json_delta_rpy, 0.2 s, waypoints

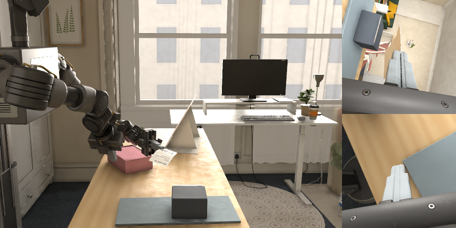R 440 -180 189, 11 56 -82, 98 -19 0, 0. L 597 19 164, 62 -79 -5, 4 -3 100, 0. Base. Camera 703 -1385 603, -5 98 -20, 100 5 0

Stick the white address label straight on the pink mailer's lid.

{"right": {"position": {"x": -1.0, "y": 53.4, "z": -3.2}, "rotation": {"roll": 2.7, "pitch": -0.4, "yaw": 0.0}}, "left": {"position": {"x": -26.1, "y": 53.4, "z": -1.0}, "rotation": {"roll": 0.1, "pitch": 0.7, "yaw": -7.0}}}
